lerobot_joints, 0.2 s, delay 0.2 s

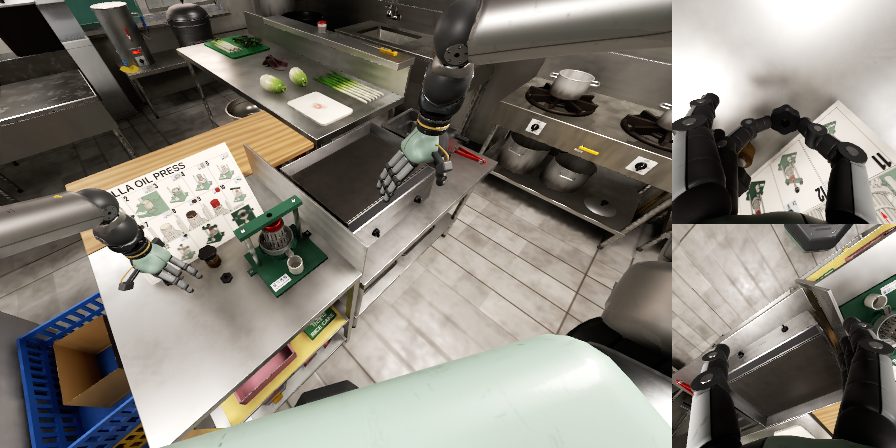R joints -41 138 42 107 -69 29 56, 514 -301 332, 0 0 -100, 0 100 0, 126, tips 0 -75 145, 23 74 147, 0 74 147, -23 74 147. L joints 92 44 -125 75 -58 9 8, 575 388 56, -1 1 -100, 42 91 0, 26, tips 0 24 144, 23 -78 145, 0 -20 145, -23 -80 144. Torso joints 856. Base. Camera 130 -18 727, 61 -15 -78, -24 -97 0
{"right_j1.pos": -41.5, "right_j2.pos": 137.9, "right_j3.pos": 41.8, "right_j4.pos": 107.3, "right_j5.pos": -68.7, "right_j6.pos": 28.8, "right_j7.pos": 55.9, "right_grip.pos": 100, "right_thumb_x.pos": 0.0, "right_thumb_y.pos": -75.3, "right_thumb_z.pos": 145.1, "right_index_x.pos": 23.0, "right_index_y.pos": 73.6, "right_index_z.pos": 146.7, "right_middle_x.pos": 0.0, "right_middle_y.pos": 73.6, "right_middle_z.pos": 146.7, "right_ring_x.pos": -23.0, "right_ring_y.pos": 73.6, "right_ring_z.pos": 146.7, "left_j1.pos": 91.7, "left_j2.pos": 44.1, "left_j3.pos": -124.5, "left_j4.pos": 75.1, "left_j5.pos": -58.3, "left_j6.pos": 9.1, "left_j7.pos": 8.3, "left_grip.pos": 21, "left_thumb_x.pos": 0.0, "left_thumb_y.pos": 23.8, "left_thumb_z.pos": 143.7, "left_index_x.pos": 23.0, "left_index_y.pos": -78.5, "left_index_z.pos": 144.8, "left_middle_x.pos": 0.0, "left_middle_y.pos": -19.9, "left_middle_z.pos": 145.4, "left_ring_x.pos": -23.0, "left_ring_y.pos": -79.9, "left_ring_z.pos": 144.4, "t1.pos": 855.9, "forward.pos": 0.0, "left.pos": 0.0, "turn_left.pos": 0.0}

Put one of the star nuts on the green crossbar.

{"right_j1.pos": -41.3, "right_j2.pos": 137.9, "right_j3.pos": 41.9, "right_j4.pos": 107.4, "right_j5.pos": -68.8, "right_j6.pos": 28.9, "right_j7.pos": 55.8, "right_grip.pos": 100, "right_thumb_x.pos": 0.0, "right_thumb_y.pos": -75.3, "right_thumb_z.pos": 145.1, "right_index_x.pos": 23.0, "right_index_y.pos": 73.6, "right_index_z.pos": 146.8, "right_middle_x.pos": 0.0, "right_middle_y.pos": 73.6, "right_middle_z.pos": 146.8, "right_ring_x.pos": -23.0, "right_ring_y.pos": 73.6, "right_ring_z.pos": 146.8, "left_j1.pos": 93.8, "left_j2.pos": 44.2, "left_j3.pos": -126.1, "left_j4.pos": 76.4, "left_j5.pos": -58.3, "left_j6.pos": 9.9, "left_j7.pos": 9.3, "left_grip.pos": 9, "left_thumb_x.pos": 0.0, "left_thumb_y.pos": 0.2, "left_thumb_z.pos": 134.0, "left_index_x.pos": 23.0, "left_index_y.pos": -78.3, "left_index_z.pos": 144.7, "left_middle_x.pos": 0.0, "left_middle_y.pos": 14.4, "left_middle_z.pos": 128.3, "left_ring_x.pos": -23.0, "left_ring_y.pos": -77.7, "left_ring_z.pos": 145.0, "t1.pos": 854.9, "forward.pos": -0.1, "left.pos": -0.1, "turn_left.pos": 0.0}
